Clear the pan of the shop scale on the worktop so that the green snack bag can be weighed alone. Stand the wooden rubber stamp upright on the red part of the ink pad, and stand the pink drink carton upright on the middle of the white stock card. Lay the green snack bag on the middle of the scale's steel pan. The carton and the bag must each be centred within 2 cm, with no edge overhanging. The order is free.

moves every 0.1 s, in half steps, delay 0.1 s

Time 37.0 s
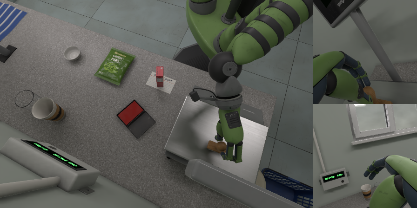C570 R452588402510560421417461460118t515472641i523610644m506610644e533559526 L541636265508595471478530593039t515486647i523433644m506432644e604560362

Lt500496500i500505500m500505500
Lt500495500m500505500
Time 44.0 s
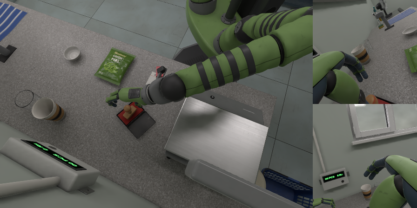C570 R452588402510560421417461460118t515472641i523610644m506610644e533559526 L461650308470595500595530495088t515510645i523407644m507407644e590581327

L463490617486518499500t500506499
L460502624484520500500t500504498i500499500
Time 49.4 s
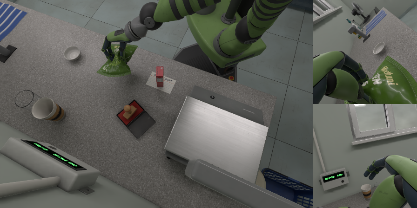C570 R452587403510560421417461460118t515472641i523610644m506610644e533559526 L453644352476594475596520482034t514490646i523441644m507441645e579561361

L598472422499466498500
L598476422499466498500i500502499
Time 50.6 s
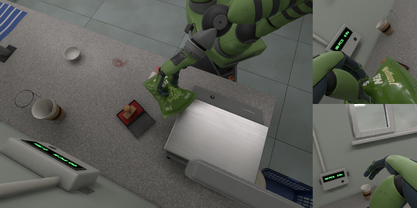C570 R452588403510560421417461460118t515472641i523610644m506610644e533559526 L504633310494594466589520540036t515491646i523440645m507441645e620563360

L600478421499466498500
L598478422497466499500
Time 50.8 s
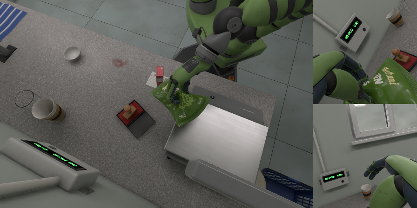C570 R452588403510560421417461460118t515472641i523610644m506610644e533559526 L515630301499594466583520551036t515491646i523440644m507441645e628565361

L599478419497466499500
L597484420499464498500
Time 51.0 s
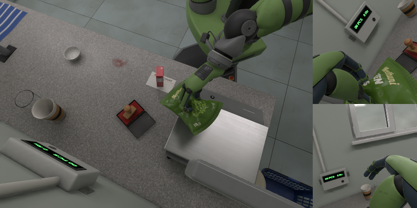C570 R452588402510560421417461460118t515472641i523610644m506610644e533559526 L524629294502594465577520560036t515491646i523440644m507441645e631566363

L595494421499464498500
L591514425500462500500
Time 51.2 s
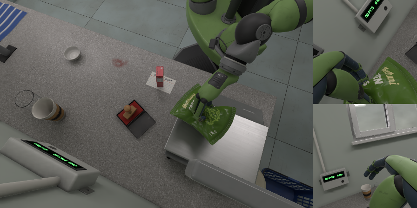C570 R452587403510560421417461460118t515472641i523610644m506610644e533559526 L533628287507594466570520568036t515491646i523440644m507441645e633566364

L580530434500462500500
L555544455500470500500
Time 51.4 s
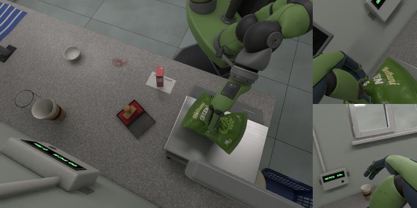C570 R452587402510560421417461460118t515472641i523610644m506610644e533559526 L541630280510594467562520576036t515491646i523440644m507441645e633566366

L528546477499480498500
L510530494
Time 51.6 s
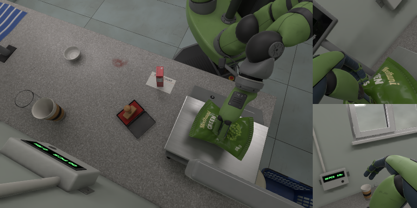C570 R452588402510560421417461460118t515472641i523610644m506610644e533559526 L544634277512594468557520580036t515491646i523440644m507441645e632565366

hold
hold
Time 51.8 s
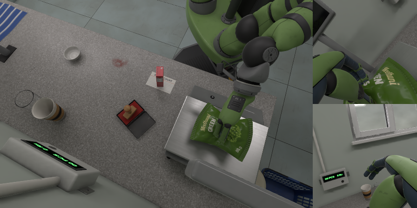C570 R452588402510560421417461460118t515472641i523610644m506610644e533559526 L545637277514594468555520581036t515491646i523440644m507441645e630564366

hold
L501498502
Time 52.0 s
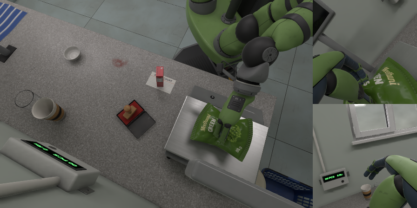C570 R452588402510560421417461460118t515472641i523610644m506610644e533559526 L545637277514594468555520581036t515491646i523440644m507441645e630564366

hold
hold
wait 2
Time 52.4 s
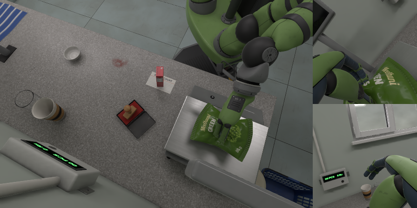C570 R452588402510560421417461460118t515472641i523610644m506610644e533559526 L545637277514594468555520581036t515491646i523440644m507441645e630564366

hold
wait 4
L501510502498498501500
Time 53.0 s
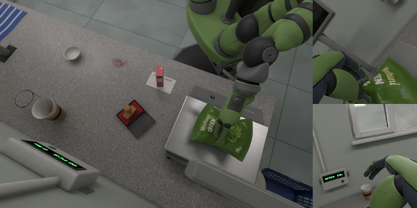C570 R452588402510560421417461460118t515472641i523610644m506610644e533559526 L545637277514594468555520581036t515491646i523440644m507441645e630564366

L502522503e497502495
L500530504
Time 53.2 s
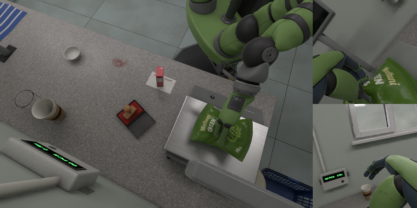C570 R452588403510560421417461460118t515472641i523610644m506610644e533559526 L545637277514594468555520581036t515491646i523440644m507441645e630564366

L500528504
L501524502
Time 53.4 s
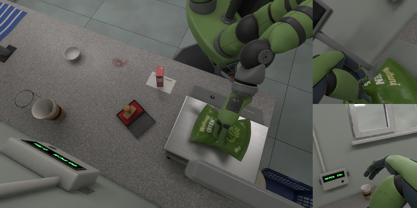C570 R452588402510560421417461460118t515472641i523610644m506610644e533559526 L545641277514594468554520582036t515491646i523440644m507441645e629564365

L503520501t499498500
Lt500501500i500496500m500496499
